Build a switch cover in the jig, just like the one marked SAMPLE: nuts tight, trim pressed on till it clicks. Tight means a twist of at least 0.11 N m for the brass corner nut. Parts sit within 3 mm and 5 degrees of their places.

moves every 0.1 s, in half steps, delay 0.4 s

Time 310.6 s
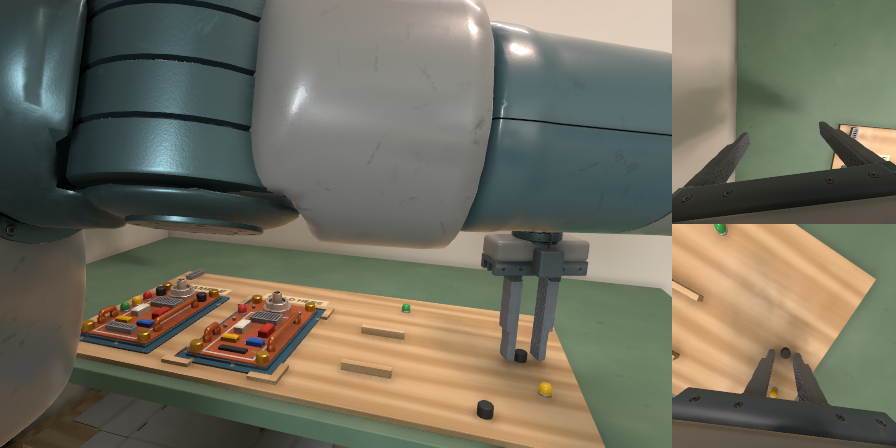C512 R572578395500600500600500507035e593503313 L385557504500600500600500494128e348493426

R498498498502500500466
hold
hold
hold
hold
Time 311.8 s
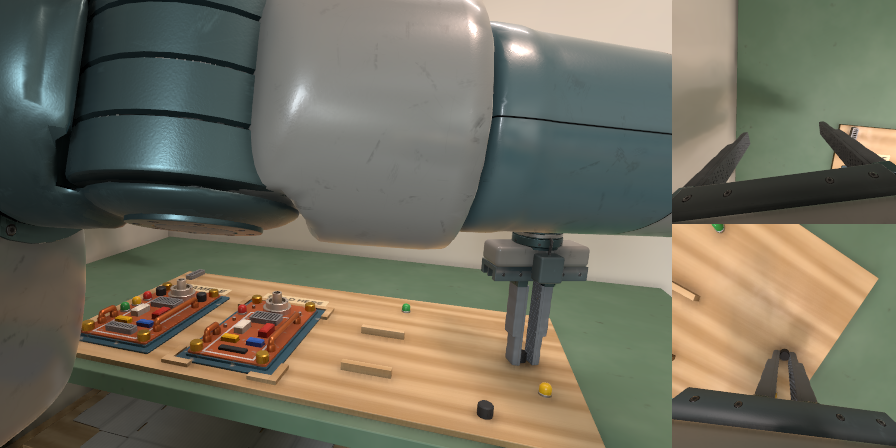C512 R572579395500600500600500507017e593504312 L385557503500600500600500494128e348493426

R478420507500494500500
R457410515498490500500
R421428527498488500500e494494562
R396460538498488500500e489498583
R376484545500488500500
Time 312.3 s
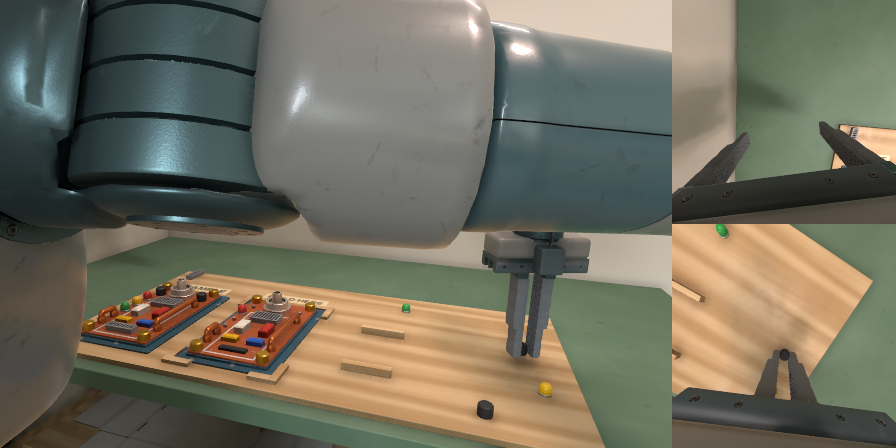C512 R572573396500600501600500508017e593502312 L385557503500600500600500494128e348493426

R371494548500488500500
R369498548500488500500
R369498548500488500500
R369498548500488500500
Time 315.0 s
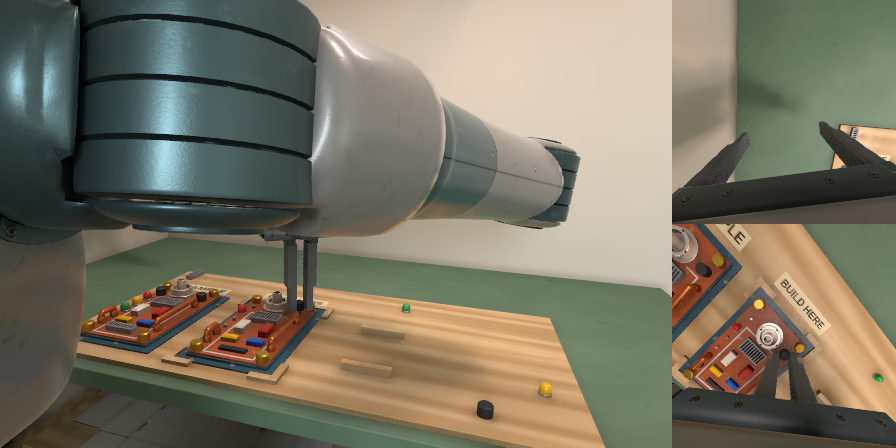C512 R490574427500600500593500537017e560512380 L385557504500600500600500494128e348493426

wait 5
R500502498
R500504498
R502506496
R502506496
R500506498
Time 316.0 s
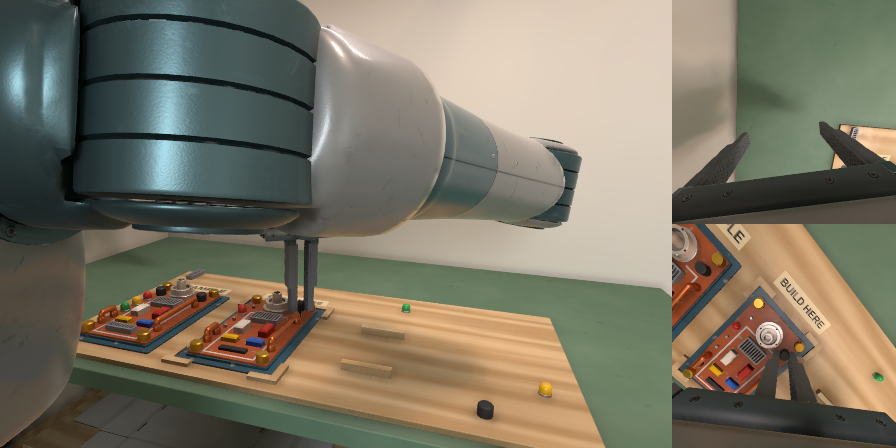C512 R490574426500600500593500537017e560513380 L385557504500600500600500494128e348493426

R500506498
hold
hold
hold
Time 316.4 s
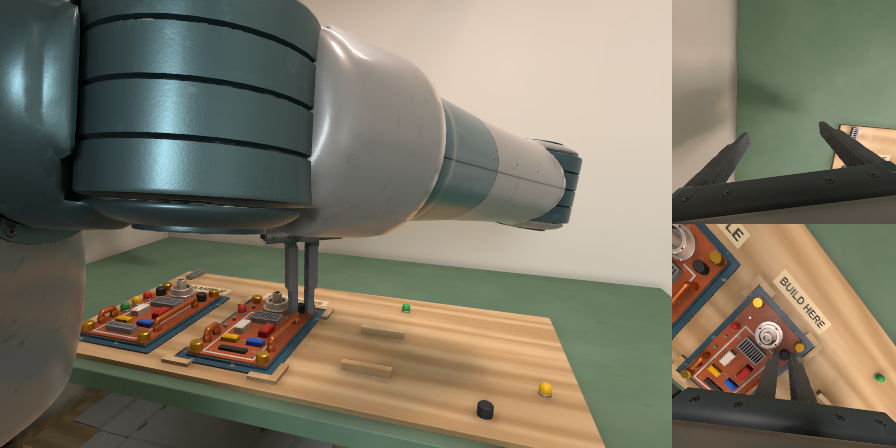C512 R490576426500600500593500537017e561513379 L385557504500600500600500494128e348493426

R498502498
R498506498
R498510498
R500514498
hold
R500512498500500500500
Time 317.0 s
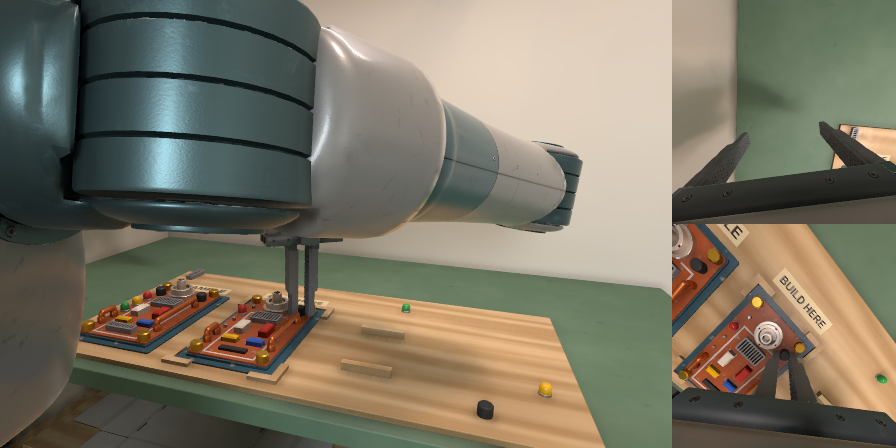C512 R490577426500600500593500537017e561514379 L385557504500600500600500494128e348493426

hold
hold
R500502498
R500496498
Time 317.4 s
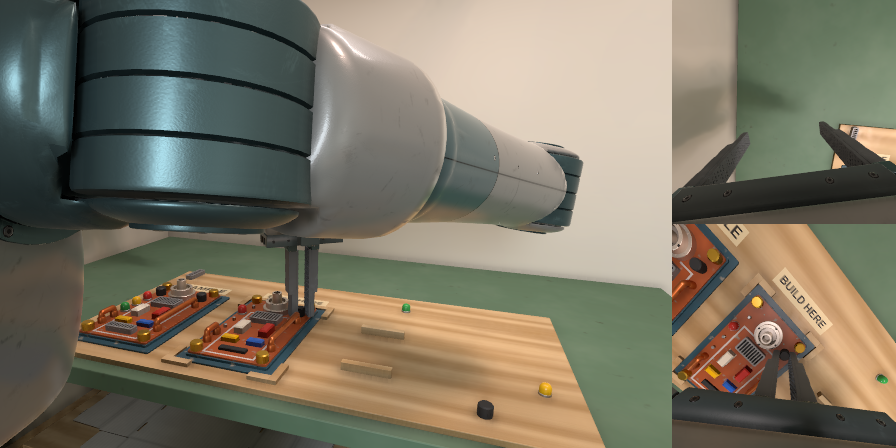C512 R490577426500600500593500537017e561514379 L385557503500600500600500494128e348493426

R498494498
hold
hold
hold
hold
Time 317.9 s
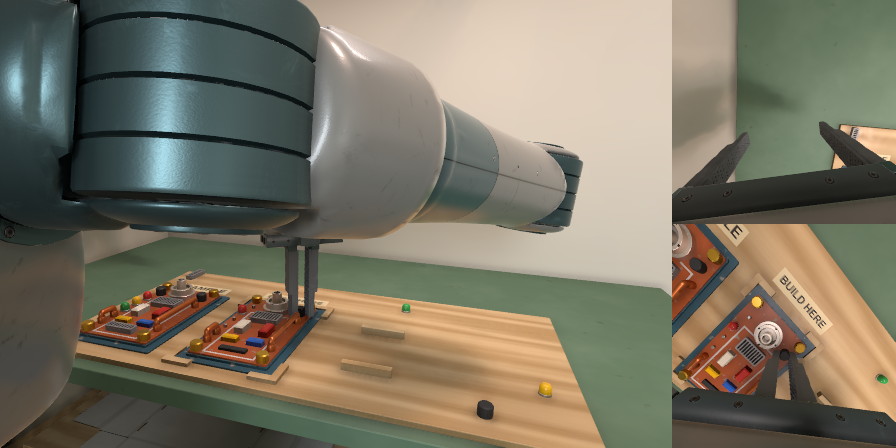C512 R490577426500600500593500537017e561514379 L385557504500600500600500494128e348493426

hold
R500498498
R500502498
hold
R498500498500500500515
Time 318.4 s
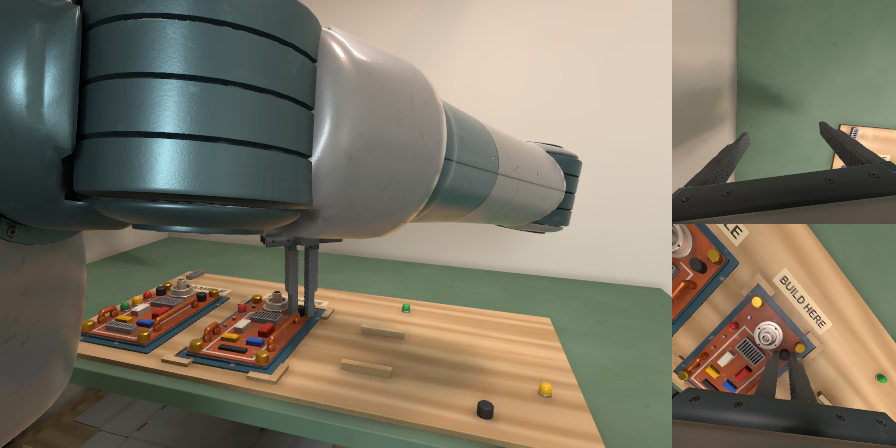C512 R490577426500600500593500537017e561514379 L385557504500600500600500494128e348493426

R498500498500500500504
R500498498
R500482498
R504460500
R518432505500498500500
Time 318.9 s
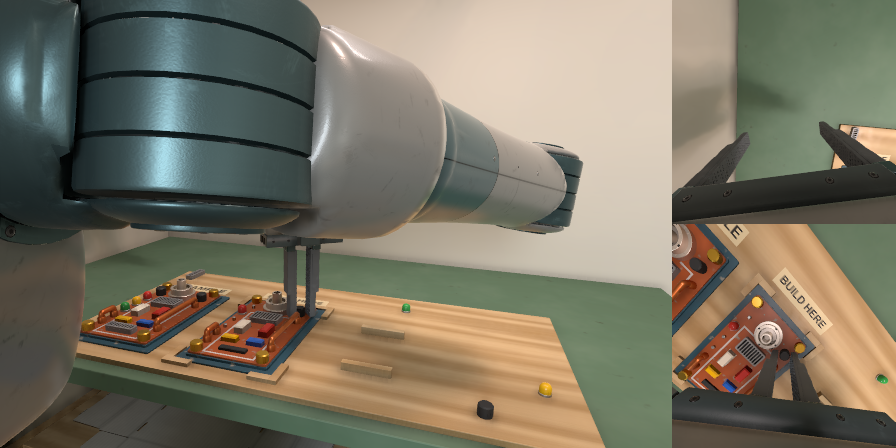C512 R490577426500600500593500537032e561514379 L385557504500600500600500494128e348493426

R539416510500496500500
R571432522500496500500e529456476
R598460530500494500510
R618486537500494500500
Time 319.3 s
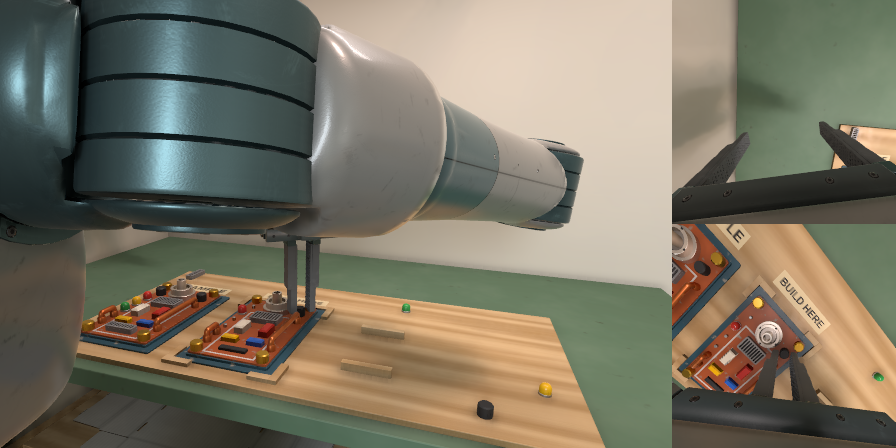C512 R491572427500600500593500537021e561511379 L385557504500600500600500494128e348493426

R624498539500494500500
R626500539500494500500
R624502537502494498500
R618514537502494498500
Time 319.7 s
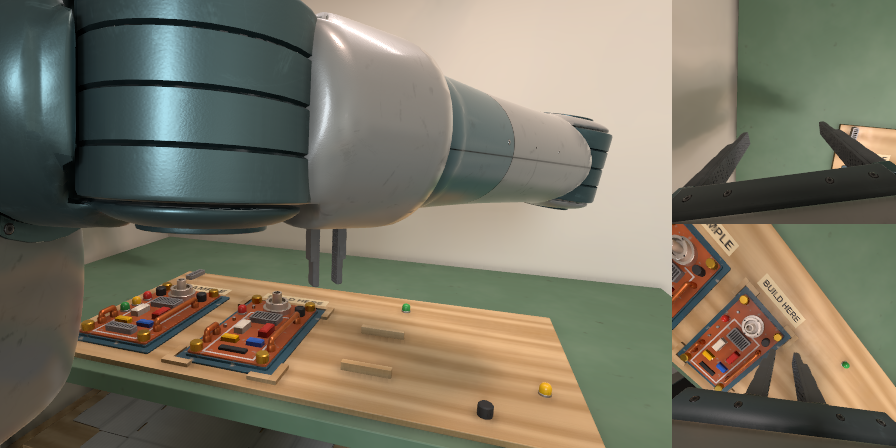C512 R505563432500600500591500540031e567505374 L385557504500600500600500494128e348493426

R608530534502494498500
R578546523
R543554512
R514546503502498498500
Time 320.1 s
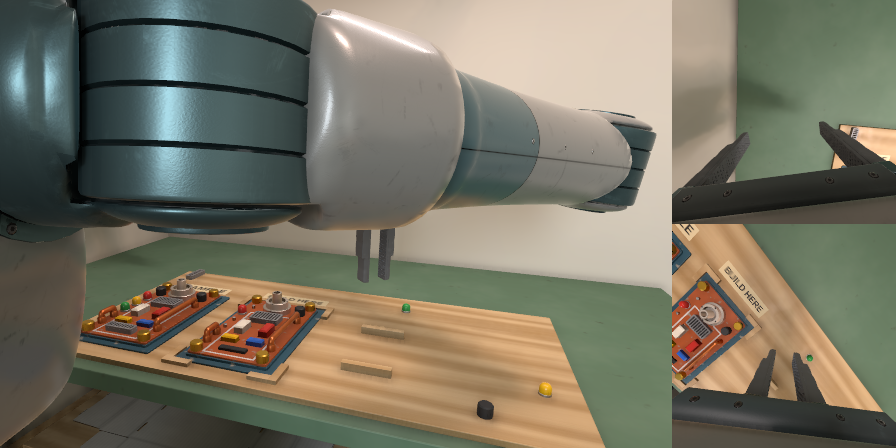C512 R527564439500600500590500544031e573505367 L385557504500600500600500494128e348493426

R502532500
R498516498
hold
R498502498500500500500
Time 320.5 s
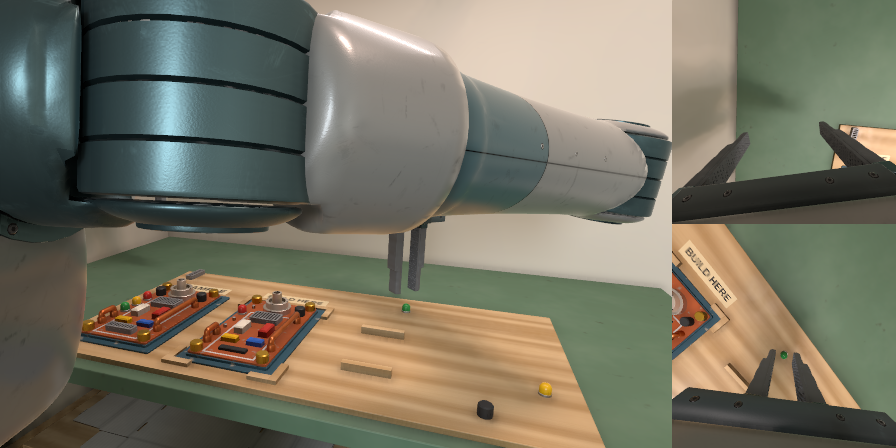C512 R537573442500600500589500545031e574508365 L385557504500600500600500494128e348493426

hold
hold
hold
hold
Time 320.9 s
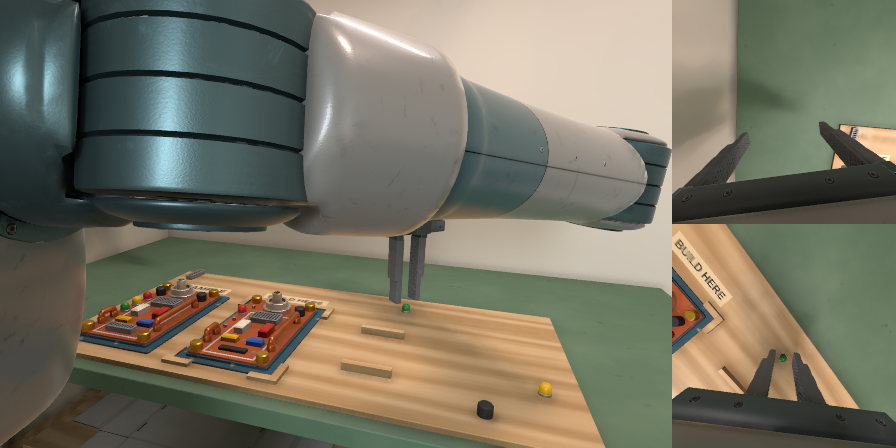C512 R537575442500600500589500546031e574509364 L385557504500600500600500494128e348493426

R500508492
R501518488
R503522490
R502518494
R500510496
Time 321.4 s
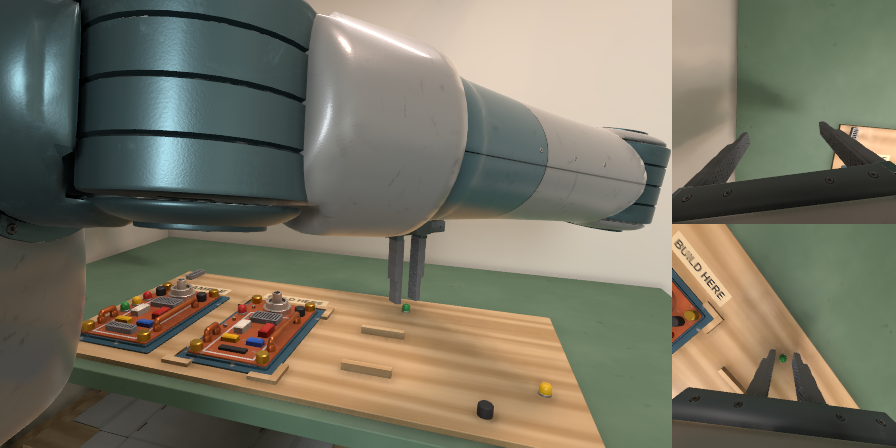C512 R537575442500600500589500546031e574510364 L385557504500600500600500494128e348493426

R498506498
hold
hold
hold
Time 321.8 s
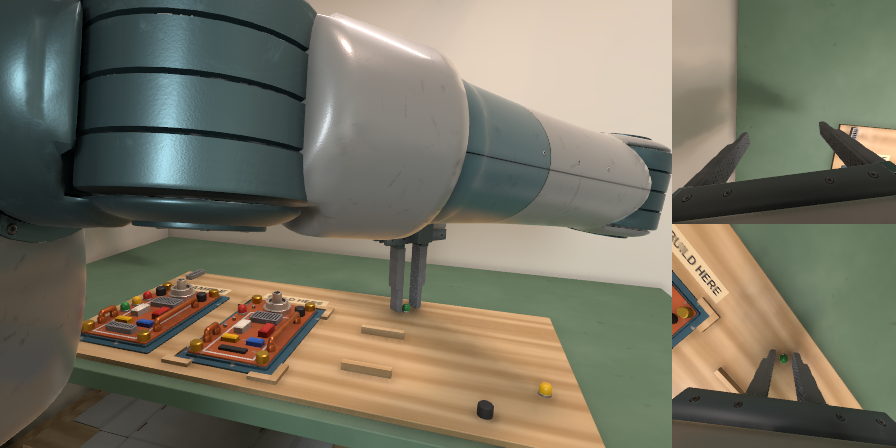C512 R537579441500600500589500546031e574511363 L385557504500600500600500494128e348493426

R500498498500500500469
hold
hold
hold
hold
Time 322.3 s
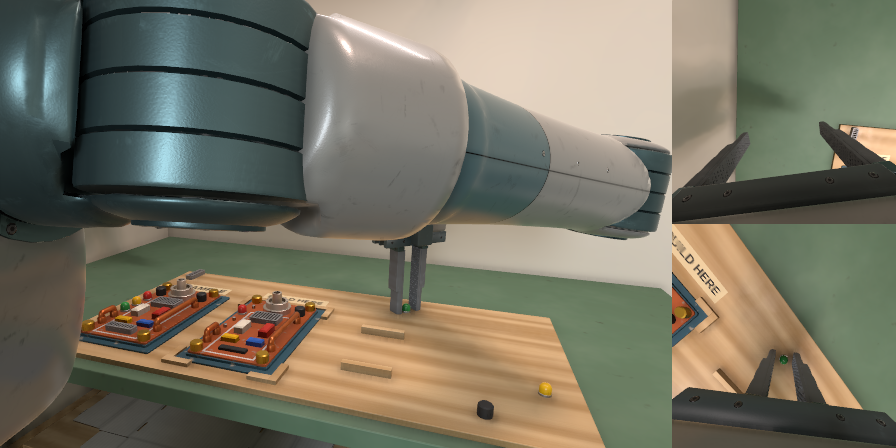C512 R537579441500600500589500546031e574511363 L385557504500600500600500494128e348493426

R498500498
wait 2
R498480498
R496456496
R484424493
R465408486500498500500
R433426478e489470521
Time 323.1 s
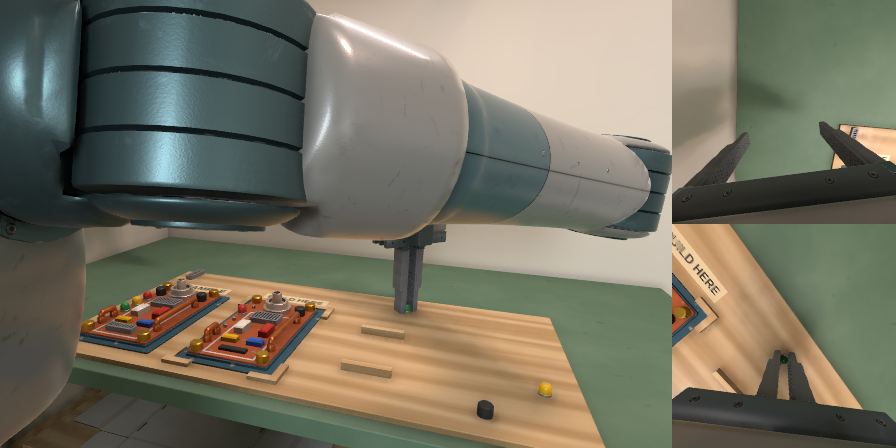C512 R538579441500600500589500546014e574511363 L385557504500600500600500494128e348493426

R402456470500496500500e482480529
R383484461
R375492459
R375498457498498500500
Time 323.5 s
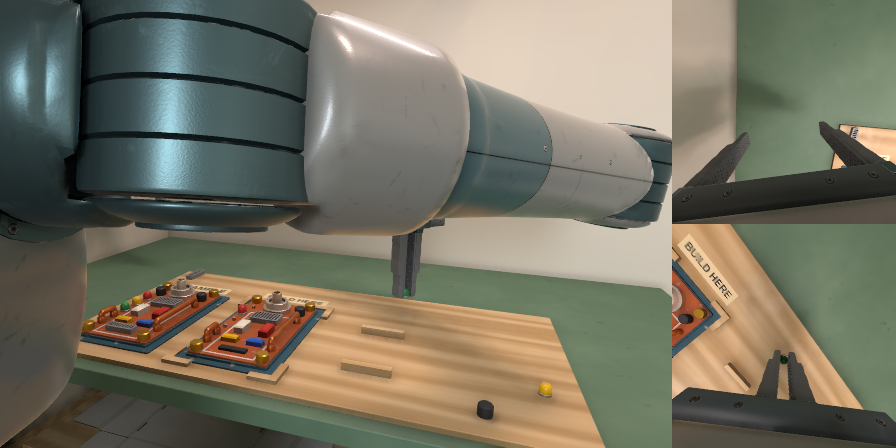C512 R534568440500600501589500546014e574506364 L385557504500600500600500494128e348493426

R373498457
R373498457498496502500
R373498457
R375498459
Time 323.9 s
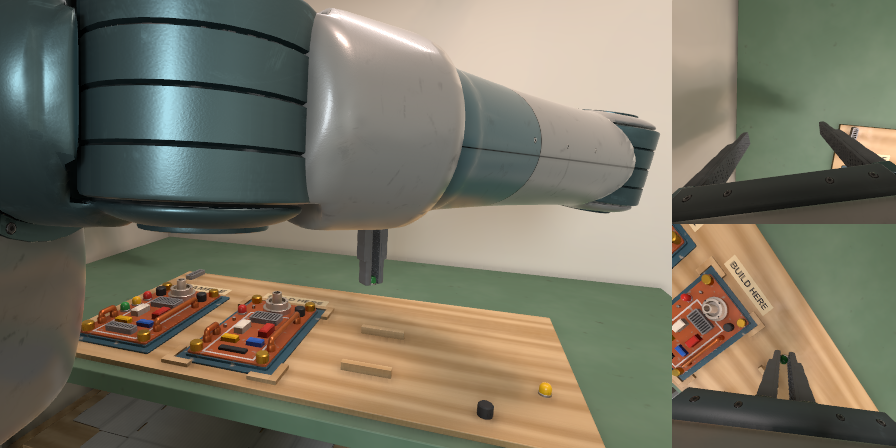C512 R515564433501600501588499547014e570505370 L385557504500600500600500494128e348493426

R375498459500498500500
R375498459500498500500
R375500457500496500500e422504565
R379510459e419510561
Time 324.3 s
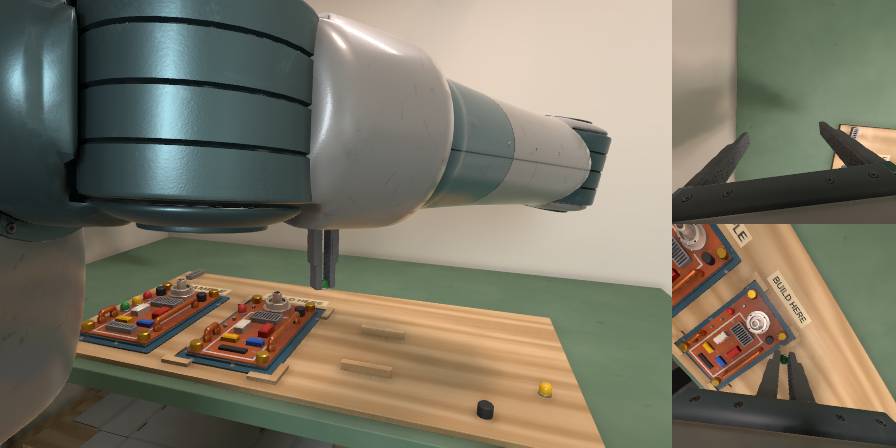C512 R494564427500600500587500549014e562507379 L385557504500600500600500494128e348493426

R390522462e425516552
R420540473500498502500
R455552483
R484546493
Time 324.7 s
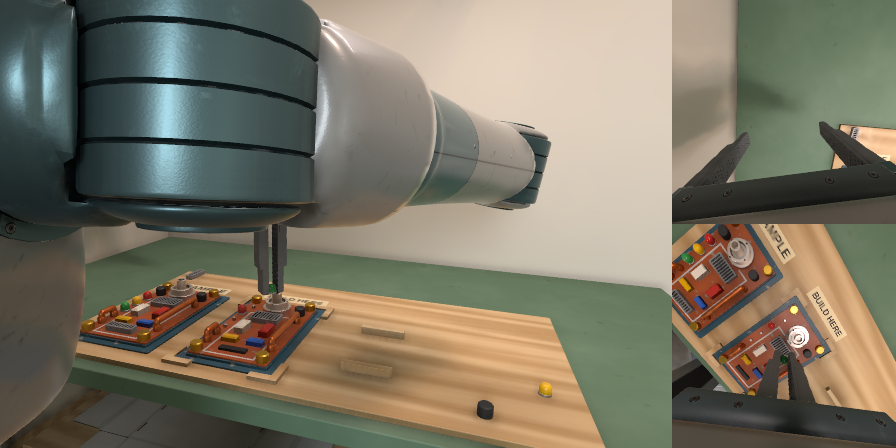C512 R473565420501600500586499550014e549508390 L385557504500600500600500494128e348493426

R496530496
R500514498
hold
hold
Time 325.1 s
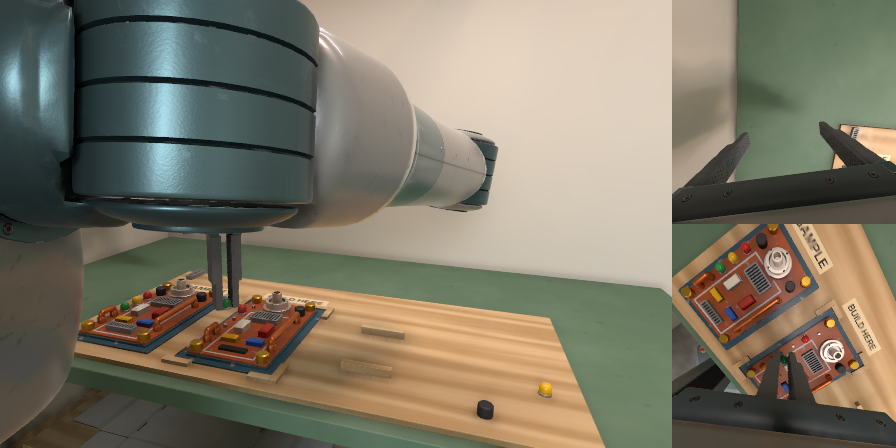C512 R460572416500600500586500551014e541513394 L385557504500600500600500494128e348493426

hold
hold
hold
hold
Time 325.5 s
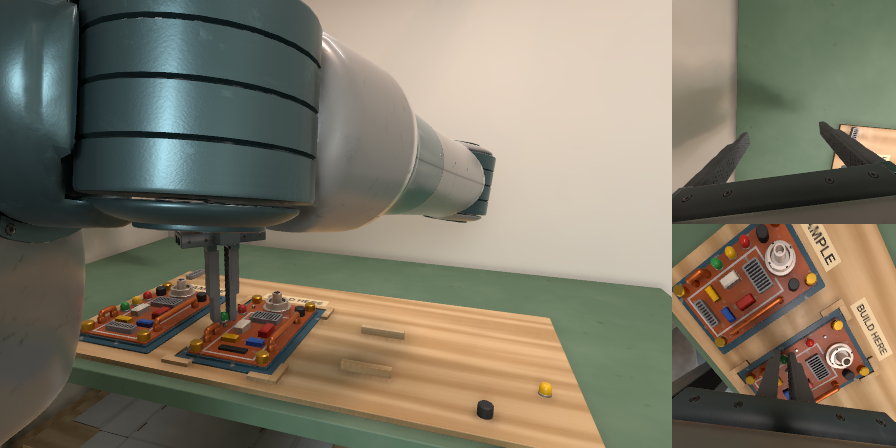C512 R460575415500600500586500551014e541514394 L385557504500600500600500494128e348493426

hold
R502502498
R504504496
R504506496
R502506496
R500506498
R500506498
hold
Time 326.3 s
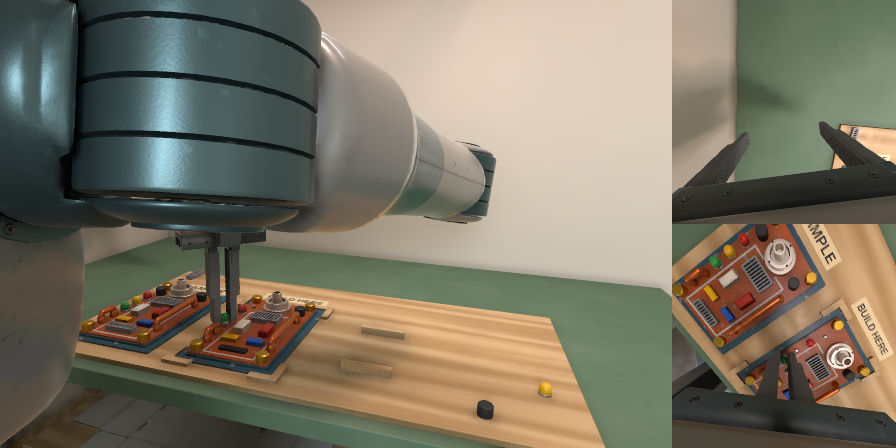C512 R460575415500600500586500551014e542515394 L385557504500600500600500494128e348493426

hold
hold
R500502498
R500506498
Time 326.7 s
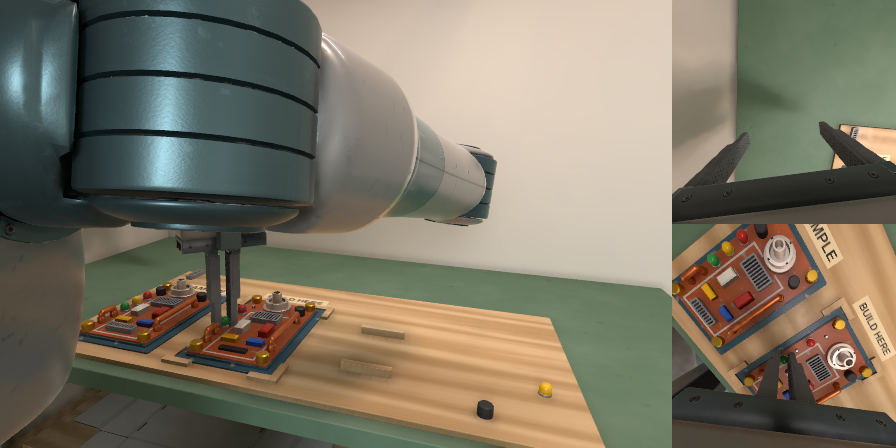C512 R460577415500600500586500551014e542515394 L385557504500600500600500494128e348493426

R500510498
R500512498
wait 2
R500504498
R500496498
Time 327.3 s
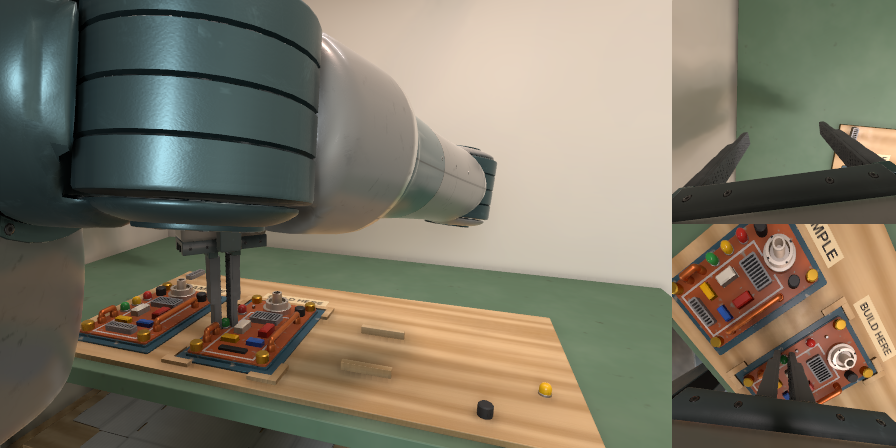C512 R460577415500600500586500551014e542516393 L385557503500600500600500494128e348493426

R500494498
hold
hold
hold
